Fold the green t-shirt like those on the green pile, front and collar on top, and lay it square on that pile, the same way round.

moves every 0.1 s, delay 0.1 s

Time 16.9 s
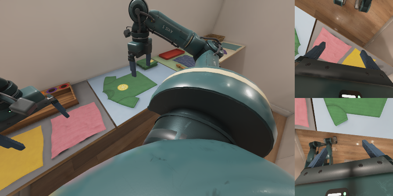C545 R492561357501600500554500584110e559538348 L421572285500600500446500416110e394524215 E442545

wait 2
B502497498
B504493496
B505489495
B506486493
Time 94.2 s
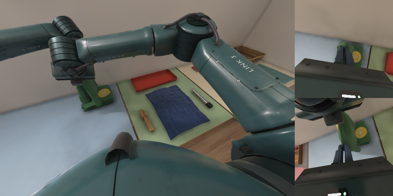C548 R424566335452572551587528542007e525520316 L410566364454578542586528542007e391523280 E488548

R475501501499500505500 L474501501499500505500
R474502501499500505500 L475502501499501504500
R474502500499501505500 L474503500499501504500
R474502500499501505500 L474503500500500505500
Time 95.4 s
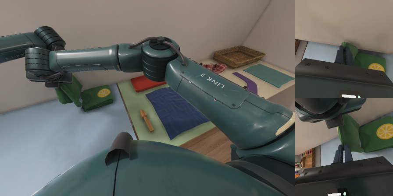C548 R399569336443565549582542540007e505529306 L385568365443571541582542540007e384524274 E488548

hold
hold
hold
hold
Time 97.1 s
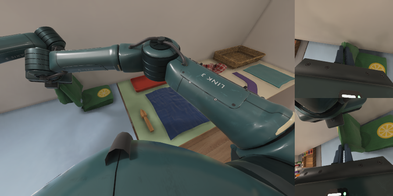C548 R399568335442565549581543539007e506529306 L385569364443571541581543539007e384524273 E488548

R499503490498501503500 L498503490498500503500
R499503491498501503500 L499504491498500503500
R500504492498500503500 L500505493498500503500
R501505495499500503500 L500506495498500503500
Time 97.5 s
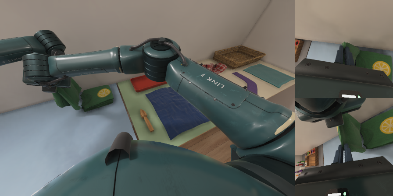C548 R398570330440564548580547538007e506530307 L384570360440570539580547538007e382524272 E488548

R502508499499500502500 L502508498499500502500
R503510501 L503509501
R505508503 L504508503
R506506503 L506506504
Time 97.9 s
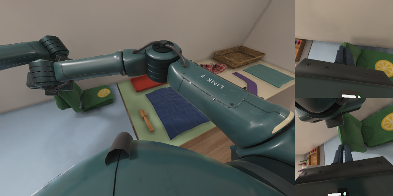C548 R399573329438563547578550537007e508532308 L385573358438569538578550537007e383525272 E488548

R508505504501500499500 L508505504
R509504505 L509505505501500499500
R509504505 L510504505
R509504505 L510504505
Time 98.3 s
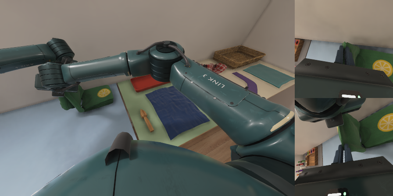C548 R402575331438563547579549538007e510532310 L388575360438569538578549538007e384526274 E488548

R510505506500500499500 L509505505
R509505505 L508505505
R508506505 L508505505500500499500
R507506504 L508506505
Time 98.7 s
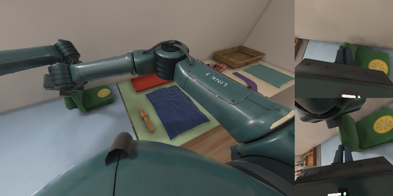C548 R406577333439563547579548538007e514533312 L392577362439569539579549538007e387527277 E488548

R507505504 L508506505
R508505505 L508506505
R508506504 L507505504
R507506504500500499500 L507506504501500500500
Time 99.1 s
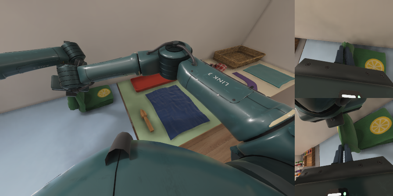C548 R409580335439563547579548538007e517534314 L395580364439569538579548538007e390529280 E488548

R507506505 L507507505
R507507505 L507507505
R507506504501500500500 L506506504
R505505503 L505504503e506499505
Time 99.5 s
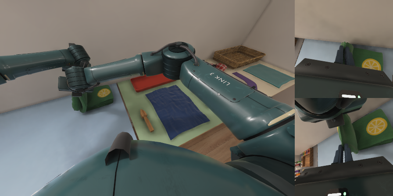C548 R412582337439564547579547538007e520535315 L398583366439569539579548538007e392530282 E488548

R504504502 L503503502500500499500
R503503502 L503502502
hold
L501501501
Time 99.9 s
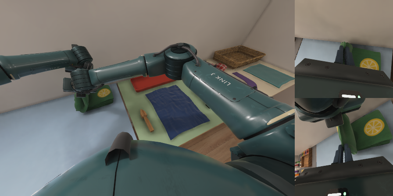C548 R414584338439564548579547538007e521535316 L400584367440570539579547538007e394530283 E488548

hold
L500500500
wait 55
R501501501 L501501501
R502503502 L502502502
R504505503 L504504503
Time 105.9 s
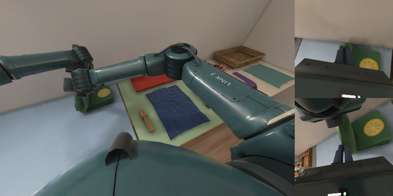C548 R414584338439564548580547538007e521536316 L400584368440570539580547538007e394530284 E488548

R506505503 L505506503
R507506504 L507507504
R507508505500500499500 L508508505
R507508506 L508508505501500500500
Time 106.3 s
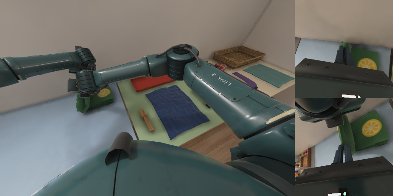C548 R417587340439564548579547538007e524537317 L403587369440570539580547538007e396532285 E488548

R508508506 L507508505
R508508505 L507508505
R508508505 L507508506
R507508505501500500500 L508508505
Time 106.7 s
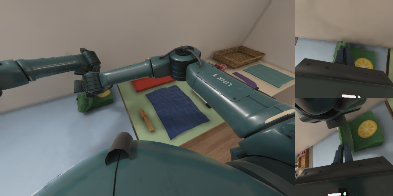C548 R420590342440564548580546538007e526538318 L406590371440570539580547539007e399534287 E488548

R507509505 L508508505
R507508505500500499500 L507508505501500499500
R508508506 L507508505
R508508506 L507508505
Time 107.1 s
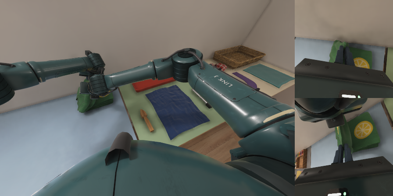C548 R423594344440564548580546539007e529540319 L409594373440570540580546539007e403536290 E488548

R508509505 L508508506
R507508504 L508509505
R507508505 L507509505
R507509505 L507509505
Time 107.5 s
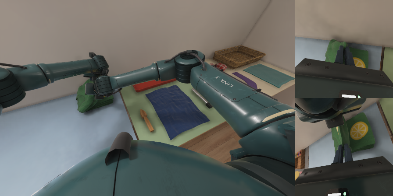C548 R426597346440565548580545539007e531542319 L412597375441570540580546539007e407539292 E488548

R507509505 L507508505
R507509504 L508509504
R507508505 L507509504
R507508505 L507508505
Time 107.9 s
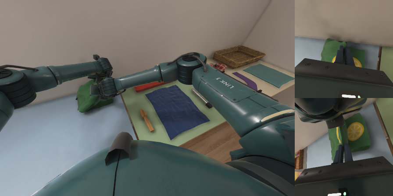C548 R429601348441565548580545539007e534544320 L415601377441570540580545539007e411541293 E488548

R507508505 L507508505
R508509504 L507509505
R508509505 L507509505
R507509505 L508508505
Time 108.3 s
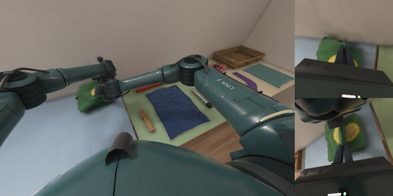C548 R433605350440565548580545539007e537546320 L418605379441570540580545539007e415544295 E488548

R507508505 L507508505
R508508505 L507508505
R508508506 L507508505
R507508505 L508508505
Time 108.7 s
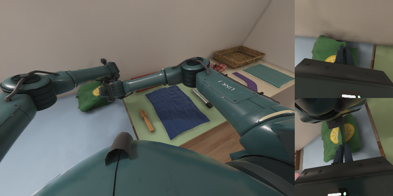C548 R436608353441565548580545539007e539548321 L422608382441570540580545539007e421547296 E488548

R507508505 L508508505
R507507505 L507507505
R506506505 L506506505
R504504503 L504504503
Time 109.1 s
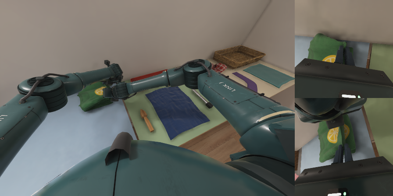C548 R439612355440565548580545539007e541550321 L425612384441570540580545539007e427550297 E488548

R503503502 L503503502
R502502501
L501501501
hold
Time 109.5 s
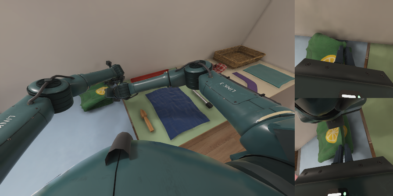C548 R440613356440565548580545539007e542550321 L426613385441570540580545539007e430551297 E488548

hold
hold
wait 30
R498498499 L498498499
R497495498501500500500 L497495498
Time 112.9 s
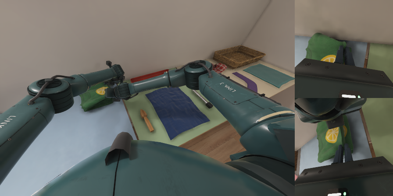C548 R440613356441565548580545539007e542550321 L426613385441570540580545539007e430551297 E488548

R494492496 L494492497499500499500
R492490495 L493490495
R491487494 L490487493499499499500
R490485493500501499500 L490486493499499499500
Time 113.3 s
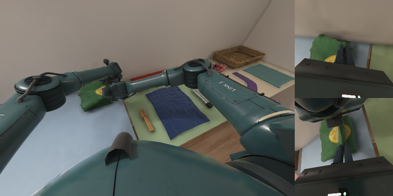C548 R438610354441564548580545539007e541549321 L424609383441571539580545539007e425549297 E488548

R489484492 L489485493499499499500
R489485493501500499500 L490485493499500499500
R490485494 L489485493499499499500
R490486493 L489485493499499498500
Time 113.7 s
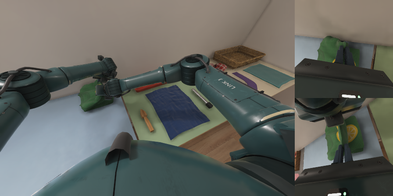C548 R433603351442565549581543539007e537545321 L419603380442572538581544539007e417544295 E488548

R489485493 L489485493499499498500
R489484493501500499500 L489485493
R489484493 L490485494499499499500
R490485493 L489485494498499498500
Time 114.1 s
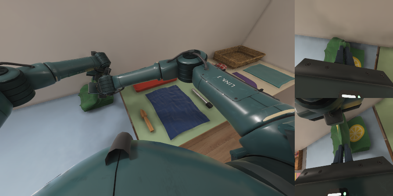C548 R428596348442565550582542539007e533542320 L414596377443574536581543539007e410539293 E488548

R490485493500500499500 L490485494
R490485493 L490485493499499499500
R490484493 L490485493499499498500
R491485492500500499500 L490484493499499498500
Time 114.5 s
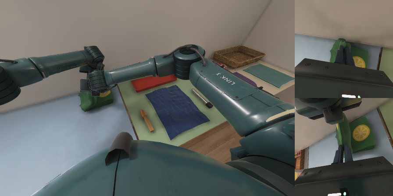C548 R424590345443565550582542539007e529537319 L410590374445576534582542540007e405536291 E488548

R491485492501500499500 L491485492498499498500
R491484492501500499500 L492484492498499498500
R492483492501500498500 L492483491498499497500
R492482491 L492482491498499497500
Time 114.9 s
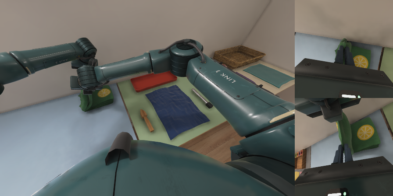C548 R420583342444566551583540540007e525534317 L406583371447579531583540540007e401532288 E488548

R493482490501500498500 L493482490498498496500
R493482491501500498500 L493482490498498496500
R493483490501500498500 L494483491497499496500
R494485490501500498500 L494486490497499497500
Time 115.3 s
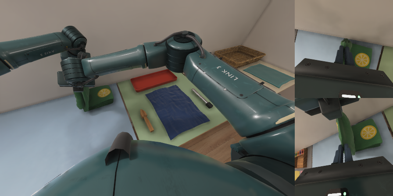C548 R417576338446567552584537540007e521529315 L403575367451582528584537540007e396528285 E488548

R495488490501500498500 L494488491497498496500
R496491490501500498500 L495490490497498496500
R498492488501499497500 L498492488496498495500
R501493485500499497500 L501494485494497494500
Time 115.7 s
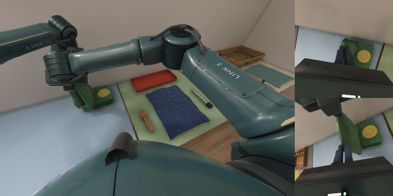C548 R415571334448568552585533541007e518525313 L401570363455586523585534541007e394525282 E488548

R504494482500500497500 L504494482494497494500
R506495481500500497500 L506495481494497494500
R507496479501500497500 L508496480494498494500e495493494
R508497479500500497500 L508497479494498494500e494495494
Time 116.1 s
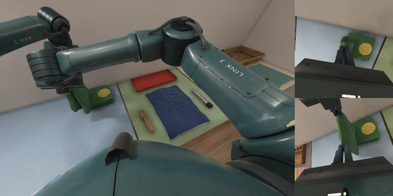C548 R417568325451570553586529541007e517520312 L403568354463592512586529541007e391523280 E488548

R508498479500499497500 L508498479494497494500
R508499480500499497500 L508499479494497494500
R508500480500500497500 L507500480494498494500
R507501480499500497500 L507500481494498495500
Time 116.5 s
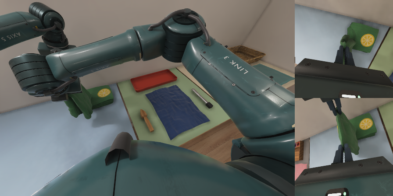C548 R420567317454572552587526542007e517518311 L406567346470595504587526542007e388523278 E488548

R506501481 L507501482494498496500e496497495
R507501482499499498500 L507502482494498496500e496491493
R507501482499499498500 L507501482494499495500e497489494
R507502481499500498500 L507502481494499495500e496491493
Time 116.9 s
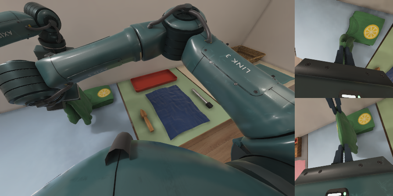C548 R423568309455574551587524542007e516516310 L409568338476597495587524542007e386522275 E488548

R507504481499500498500 L507503481494498496500e496495494
R507504482499500498500 L508503482494498496500e496496494
R507504483499499498500 L508504484495498496500e496497494
R506503485499499498500 L506503486496499496500e497496495
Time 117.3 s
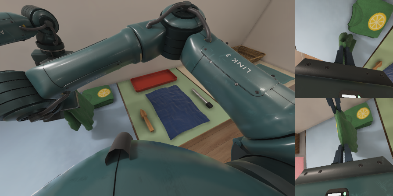C548 R426569301457576550588522542007e514516309 L412569330482597486588522542007e385519272 E488548

R505503489 L504503489497499497500
R503502493 L504502492497499498500
R502501497500500499500
R501501499
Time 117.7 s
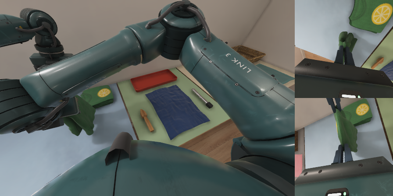C548 R428570297458576549588521543007e514515309 L414570326486597481588521542007e383518271 E488548

hold
R500500500
hold
hold
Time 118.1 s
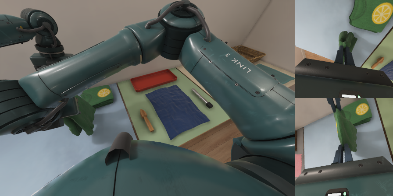C548 R428570297459577549588520543007e513515308 L414570326486597481588521542007e384518271 E488548

hold
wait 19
R498501498 L498501497
R496501495 L496502495
R493502491499500501500 L493503492
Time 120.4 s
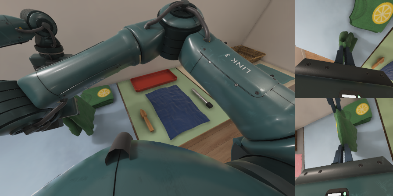C548 R427570296459577549588520543007e513515308 L413570325486597481588521542007e383518270 E488548

R492504489 L492504490499500500500
R492506489499500501500 L492505489
R492507489 L492507489498500500500
R493507491500500501500 L493508490
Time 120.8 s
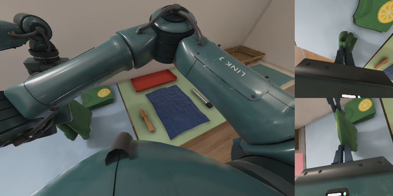C548 R423573291458577548588522542007e508517305 L409573320486597480588522542007e379519266 E488548

R495508492499500501500 L495509492498499501500
R497509494499500501500 L497509495
R498510496499500501500 L498509497
R500512498 L499511498499500500500
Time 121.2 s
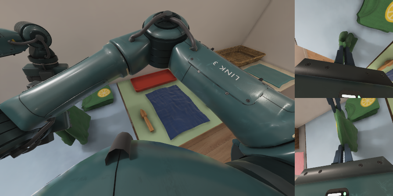C548 R422576289457577547588524542007e506518304 L408576318485596478587524542007e378521265 E488548

R502513500 L501513500
R504511502 L504511502
R506509503 L507509503
R509507504 L510507504
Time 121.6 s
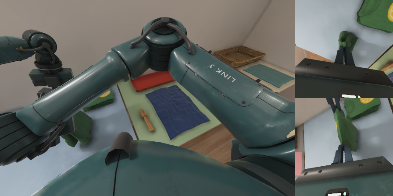C548 R423581289456577547587524542007e506520305 L409581318485596477587524542007e378523266 E488548

R512506506 L511506506
R513505506 L512505506
R512505505 L513505506
R511506505 L512506505
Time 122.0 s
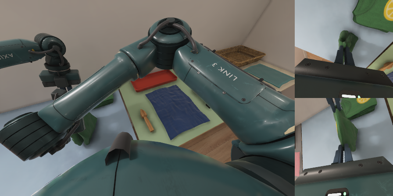C548 R428583291456577547587524542007e510521308 L414583320485596477587524542007e381524269 E488548

R511507505 L511507505
R511507505 L510508505
R510508504 L510508505
R510508504 L510507504
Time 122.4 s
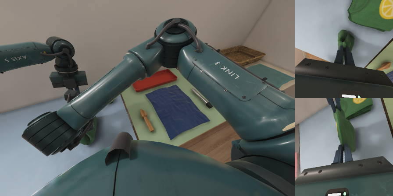C548 R432586293456577547587524542007e513522310 L418587322485596477587524542007e383525273 E488548

R510508505 L509507504
R510508505 L510508505
R509508505 L510509505
R509508504 L510509504
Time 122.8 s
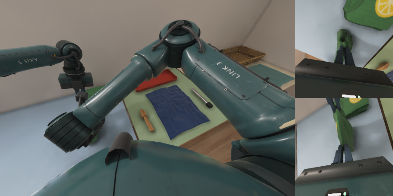C548 R437590295456577547587524542007e517523312 L423590324485596477587524542007e386526276 E488548

R510508504 L509508504
R510509504 L509508504501500500500
R509509504501500500500 L509509505
R509509504 L509509504
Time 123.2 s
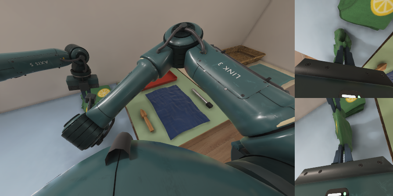C548 R441594297456577547587524542007e520524314 L427594326485596478588524542007e389528279 E488548

R509509504 L509509504
R509509504 L509509504
R509509505500501501500 L509509504e509501508
R509509504 L509509505501500501500
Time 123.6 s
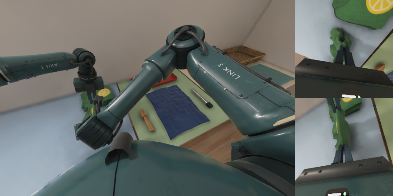C548 R445597299456576548587524542007e522526315 L431598328485596478587524542007e392530282 E488548

R509509503 L509508505
R509509504 L509509504
R509509505501500500500 L509509504
R509509504 L509510504501501500500
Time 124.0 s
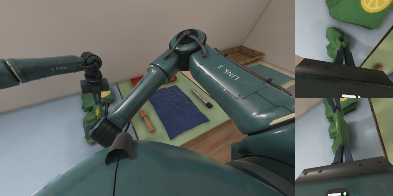C548 R449602300456576548587525542007e525528317 L435602329484596478587524543007e396532285 E488548

R509509504 L509509504
R509510504 L509509504
R509510504 L509510504
R509510504 L508510504501500500500
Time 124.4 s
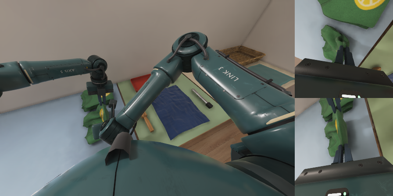C548 R452606302456575548587525542007e528530318 L439606331484596479588524542007e399534287 E488548

R508509504501500500500 L508509504
R508509504 L508509504501500501500
R508510504 L509510504
R509510504 L509510504501500500500
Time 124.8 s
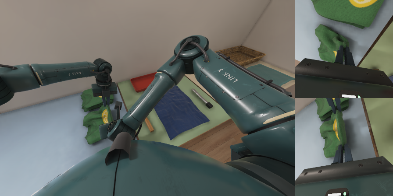C548 R456610304456575549587524542007e530532319 L442610333483597480587524542007e402536289 E488548

R509510504 L509509504
R508509504501500501500 L509509504501501500500
R509509503 L509509504501501501500
R509509504501501500500 L509509504502500501500
